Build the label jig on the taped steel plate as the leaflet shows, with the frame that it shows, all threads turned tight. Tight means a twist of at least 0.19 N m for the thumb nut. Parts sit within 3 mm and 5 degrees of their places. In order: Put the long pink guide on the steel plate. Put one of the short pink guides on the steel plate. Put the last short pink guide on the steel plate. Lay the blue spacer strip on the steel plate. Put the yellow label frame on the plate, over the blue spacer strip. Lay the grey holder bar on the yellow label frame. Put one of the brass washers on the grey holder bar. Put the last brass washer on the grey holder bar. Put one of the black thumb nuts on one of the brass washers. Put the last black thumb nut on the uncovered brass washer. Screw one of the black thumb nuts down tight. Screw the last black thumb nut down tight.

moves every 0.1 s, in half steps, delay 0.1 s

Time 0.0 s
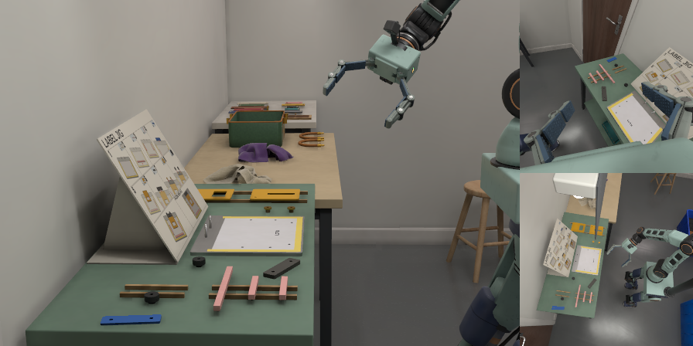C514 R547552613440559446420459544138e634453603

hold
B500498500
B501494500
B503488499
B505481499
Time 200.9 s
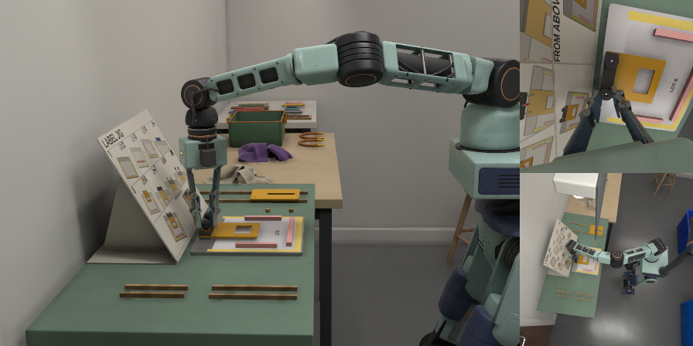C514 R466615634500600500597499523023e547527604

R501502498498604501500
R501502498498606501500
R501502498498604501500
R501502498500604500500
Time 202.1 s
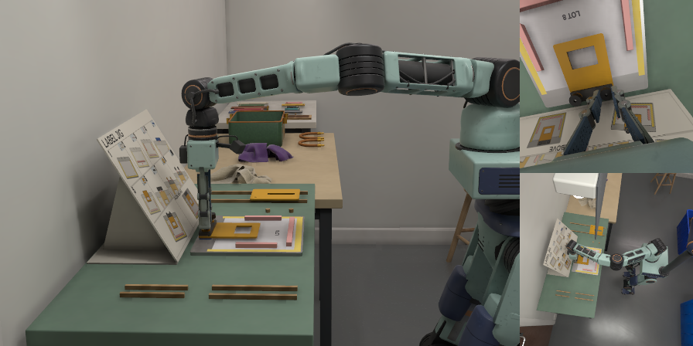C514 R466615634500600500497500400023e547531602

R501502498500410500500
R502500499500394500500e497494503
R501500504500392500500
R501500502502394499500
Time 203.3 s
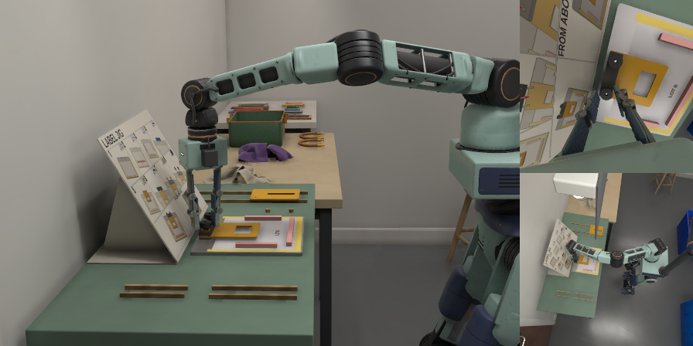C514 R466615633500600500586500551034e546525605

R500500500501392502500
R501500502501392502500
R500500500502392499500e499494504
R500500500502394499500
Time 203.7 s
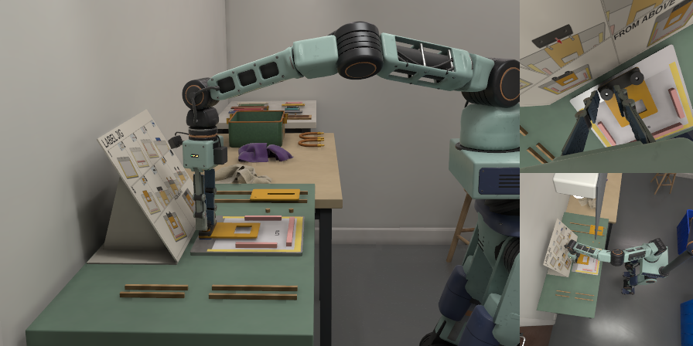C514 R466615633500600500523500597034e547522607

R500500500500396500500
R501498502500392500500
R500500500500394500500
R499500498500392500500
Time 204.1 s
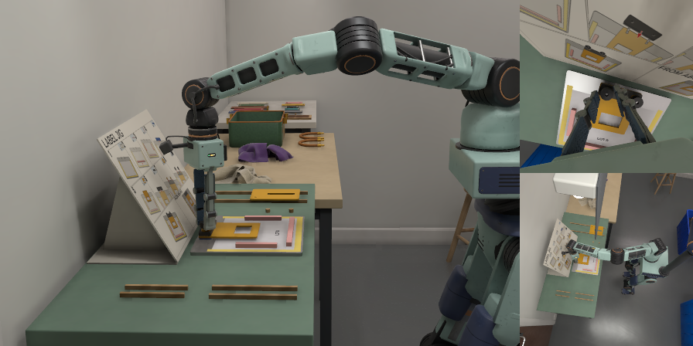C514 R466615634500600500446500584034e546520609

R500500500502392501500
R501500502502392501500
R500500500500394500500
R500500500500394500500
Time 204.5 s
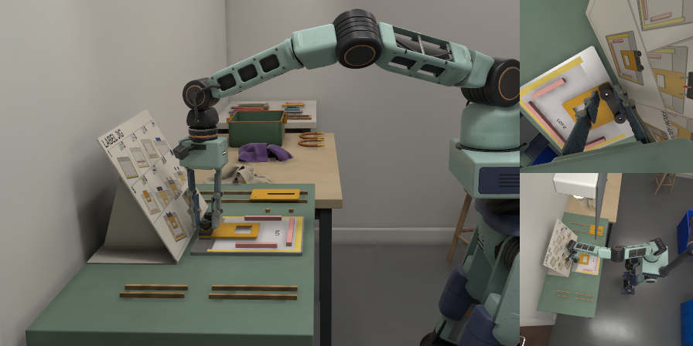C514 R466615633500600500402500519034e546516611

R500500500502394499500
R500498500502394499500
R500500500500404500466
R501500502500452500500
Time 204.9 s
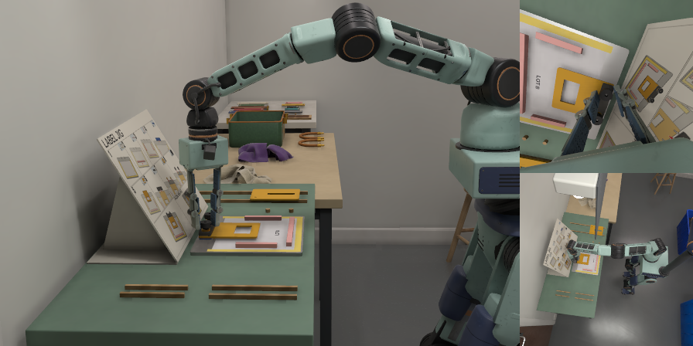C514 R466615633500600500418500443034e546513615

R500500500500510500500
R499500498500560500500
R500500500500592500500
R500500500498604501500
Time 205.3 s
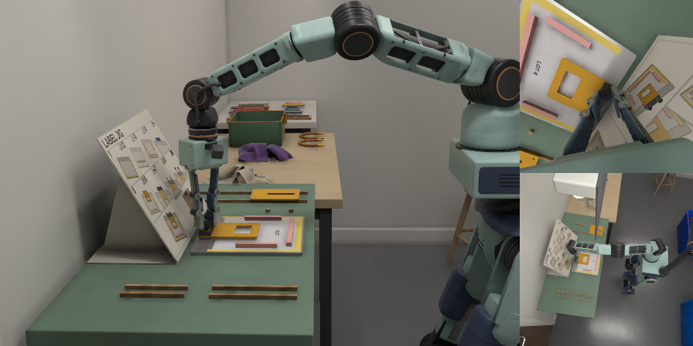C514 R466615634500600500419500441023e546513615

R500500500498606501500
R499500498498606501500
R499500498500606500500
R499500498498606501500
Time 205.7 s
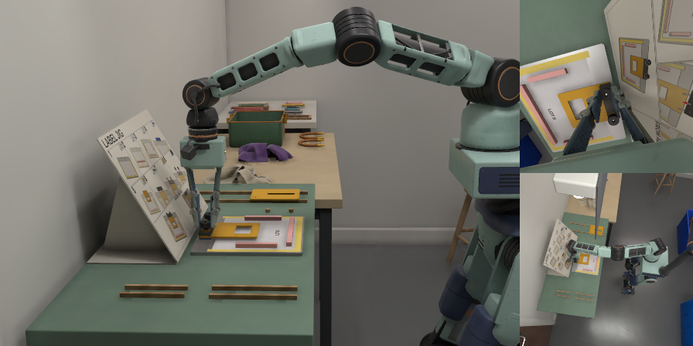C514 R466615634500600500401500516023e546516612

R500500500498606501500
R499502498498604501500
R501502498498604501500
R501502498498608501500
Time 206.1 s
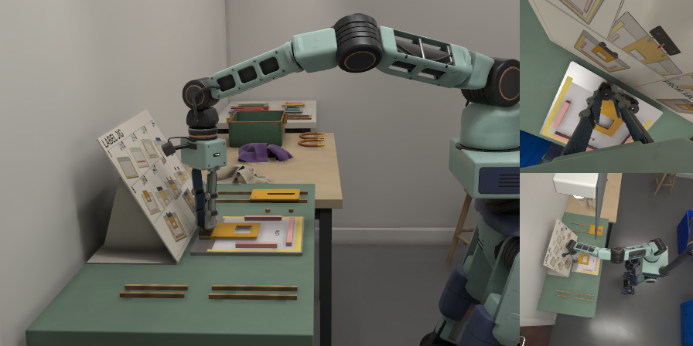C514 R466615634500600500442500582023e546519609

R501502498498606499500
R501502498498606499500
R501502498498604501500
R501502498498606501500
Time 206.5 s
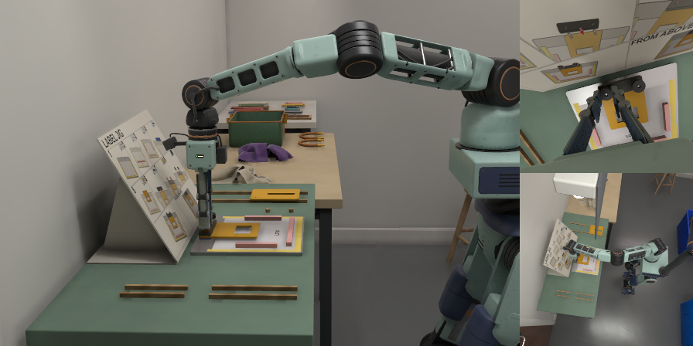C514 R466615634500600501519500598023e546522606

R501502498498606501500
R501502498498606501500
R501502498498606501500
R501502498496606501500
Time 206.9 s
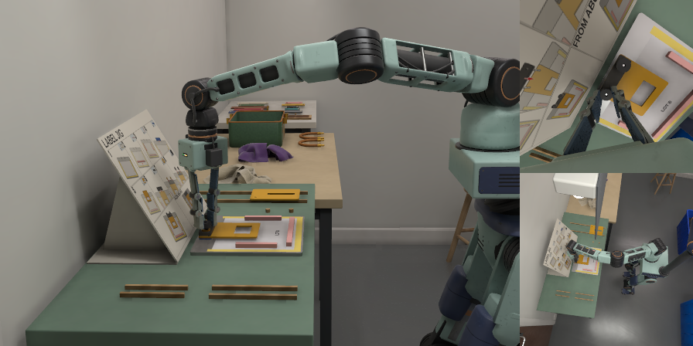C514 R466615634500600501583499555023e547525605

R501502498496606501500e500518492
R501502498498606501500
R501502498500602500500
R501502498498584501500
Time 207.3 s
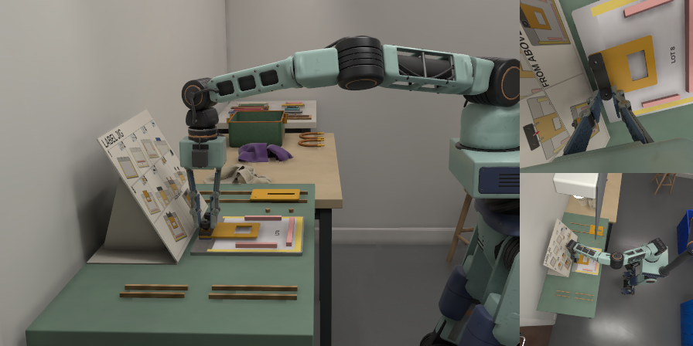C514 R466615634500600500598500479023e547528603

R501502498498566501500
R501502498498556501500
R501502498500548500500
R501502498500532500500
